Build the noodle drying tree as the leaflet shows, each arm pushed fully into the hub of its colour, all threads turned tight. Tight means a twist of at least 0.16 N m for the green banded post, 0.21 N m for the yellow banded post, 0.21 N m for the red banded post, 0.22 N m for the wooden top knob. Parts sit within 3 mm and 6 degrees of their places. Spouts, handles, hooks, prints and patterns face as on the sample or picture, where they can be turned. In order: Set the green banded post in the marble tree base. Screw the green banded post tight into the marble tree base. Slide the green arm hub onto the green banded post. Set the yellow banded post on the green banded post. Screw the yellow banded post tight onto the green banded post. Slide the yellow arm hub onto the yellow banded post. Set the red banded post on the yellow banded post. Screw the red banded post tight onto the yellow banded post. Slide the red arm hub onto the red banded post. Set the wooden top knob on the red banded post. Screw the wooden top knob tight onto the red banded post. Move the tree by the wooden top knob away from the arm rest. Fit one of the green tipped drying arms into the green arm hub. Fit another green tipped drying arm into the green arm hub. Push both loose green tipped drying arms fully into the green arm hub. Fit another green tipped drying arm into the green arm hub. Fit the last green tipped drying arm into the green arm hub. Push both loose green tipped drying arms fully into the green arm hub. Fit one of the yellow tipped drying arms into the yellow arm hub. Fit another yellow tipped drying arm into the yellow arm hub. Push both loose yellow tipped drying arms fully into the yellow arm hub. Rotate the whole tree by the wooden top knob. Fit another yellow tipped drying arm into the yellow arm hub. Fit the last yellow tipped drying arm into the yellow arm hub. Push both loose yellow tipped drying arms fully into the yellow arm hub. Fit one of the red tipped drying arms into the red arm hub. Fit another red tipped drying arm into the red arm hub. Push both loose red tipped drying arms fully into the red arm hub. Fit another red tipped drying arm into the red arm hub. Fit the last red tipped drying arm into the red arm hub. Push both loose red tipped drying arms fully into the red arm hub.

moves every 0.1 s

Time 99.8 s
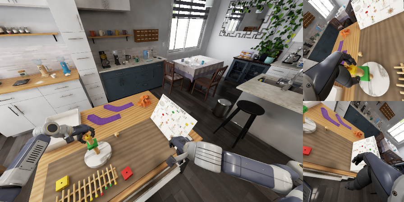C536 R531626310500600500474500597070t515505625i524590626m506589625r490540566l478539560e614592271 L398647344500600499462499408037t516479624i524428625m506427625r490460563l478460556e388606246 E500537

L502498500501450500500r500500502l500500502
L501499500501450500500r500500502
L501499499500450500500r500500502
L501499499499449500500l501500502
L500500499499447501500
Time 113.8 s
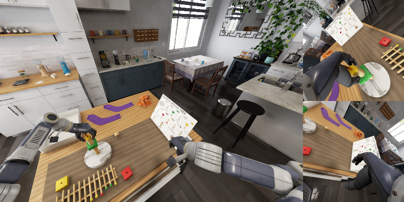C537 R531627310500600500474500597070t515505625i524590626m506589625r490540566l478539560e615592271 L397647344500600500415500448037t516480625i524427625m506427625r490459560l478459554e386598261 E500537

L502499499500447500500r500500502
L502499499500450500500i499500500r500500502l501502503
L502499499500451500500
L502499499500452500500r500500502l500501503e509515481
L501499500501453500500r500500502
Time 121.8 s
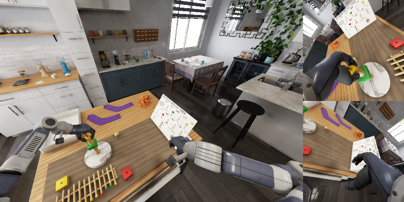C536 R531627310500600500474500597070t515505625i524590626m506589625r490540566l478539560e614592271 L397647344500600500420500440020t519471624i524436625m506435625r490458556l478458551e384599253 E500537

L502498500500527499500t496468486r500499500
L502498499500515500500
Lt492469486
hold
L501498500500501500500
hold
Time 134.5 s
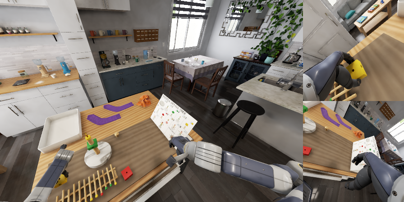C536 R531627310500600500474500597070t515505625i524590626m506589625r490540566l478539560e614592271 L360686301500600500589500546051t516487624i523421625m507421625r491460561l479460555e402621238 E500537

L508464521500528500500t500483498r500500497l500500498e490491487
L508463523500532500500e487488487
L508463524500533500500i500510499r499499497l500500498e485485489
L509463524500533500500e484482491
L509463524500533500500e483480492
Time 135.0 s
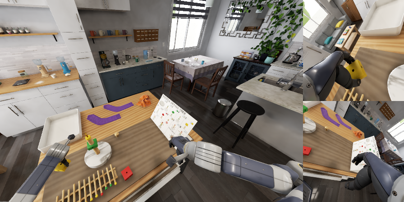C536 R531627310500600500474500597070t515505625i524590626m506589625r490540566l478539560e614592271 L364666314500600500599500487051t515487624i524421625m507421625r490459557l479460552e394614232 E500537

L509463524500533499500r500499499l500499499e482479494
L509462524501532499500e482477496
L509462524501532500500e482474498
L509462523500533500500t501483498r500499499l500499499e482472501
L509463523500533500500e482472504
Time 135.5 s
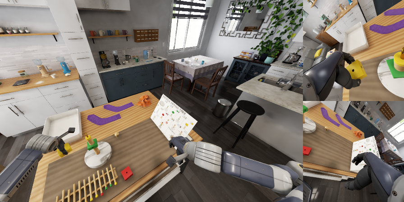C536 R531627310500600500474500597070t515505625i524590626m506589625r490540566l478539560e614592271 L369646328500600499573499431051t515487624i524421625m507421625r490458556l478458551e384600230 E500537

L511464523501532500500e484472506
L517466521501532500500
L523468519500533500500
L533472517500533500500
L540476515500532500500
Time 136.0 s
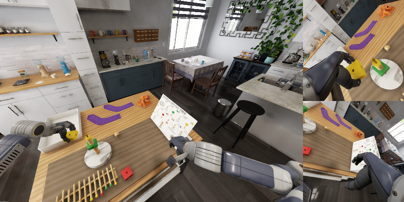C536 R531627310500600500474500597070t515505625i524590626m506589625r490540566l478539560e614592271 L382629339500600500519500402051t515487624i524421625m507421625r490458556l478458551e378587235 E500537

L544479512500531499500e496489518
L543483510500529499500t502483498r500499500e497491518
L530493506501520500500e499496514
L516503502501510500500
L507505500500504499500
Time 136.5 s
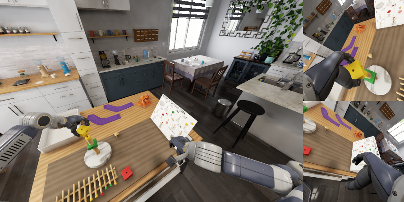C537 R531627310500600500474500597070t515505625i524590626m506589625r490540566l478539560e614592271 L398625343500600500481500402051t516487624i524421625m507421625r490457556l478458551e376583242 E500537

hold
L500500498500500500500
L500499498
L500500499
L500503500501500501500
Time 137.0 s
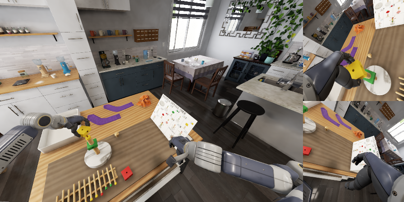C536 R531627310500600500474500597070t515505625i524590626m506589625r490540566l478539560e614592271 L397626344500600500481500402051t516487624i524421625m507421625r490457556l478458551e376584242 E500537

L500508501502500502500
L500510500502500502500
L501511499
L501511499
L500511499500500501500
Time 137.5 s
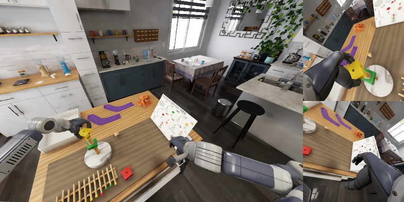C536 R531627310500600500474500597070t515505625i524590626m506589625r490540566l478539560e614592271 L397632344498600502481502402051t516487624i524421625m507421625r490457556l478458551e378588242 E500537

L500511499
L501513498
L501514499
L500512499
L500506499
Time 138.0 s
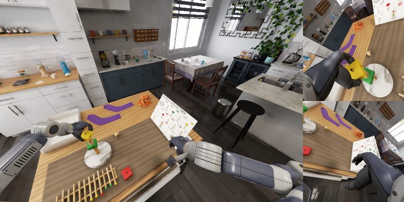C537 R531627310500600500474500597070t515505625i524590626m506589625r490540566l478539560e614592271 L397639344497600502481501402051t516487624i524421625m507421625r490457556l478458551e379591241 E500537

hold
hold
hold
L500499499500501500500
hold
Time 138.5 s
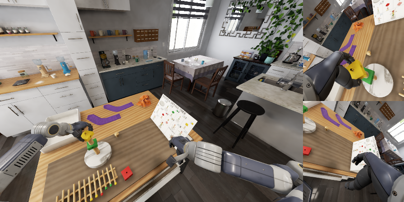C537 R531627310500600500474500597070t515505625i524590626m506589625r490540566l478539560e614592271 L397639344497600502480501402051t516487624i524421625m507421625r490457556l478458551e379592241 E500537

hold
Lt500487499i499507499m499508498
Lt500496500i500502500m500503500
Lt500501500i500499500m500499500
Lt500502500i500498500m500498500
Lt500503500i500497500m500497500
Lt500504500i500496500m500496500
Lt499509500i500490500m500490500r500502503l500502504
Lt499507500r500502506l500501503
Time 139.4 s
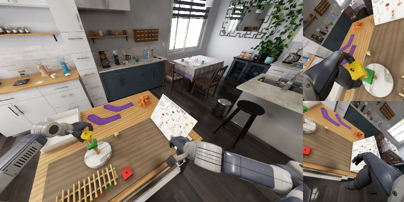C536 R531627310500600500474500597070t515505625i524590626m506589625r490540566l478539560e614592271 L397639344497600502480501402064t516493624i524414625m507415626r490457557l478458551e379591241 E500537

Lr500501504l501502506
Lr500501502l500500503
Lr500500502l500500503
Ll500500502
L501498498r500500502
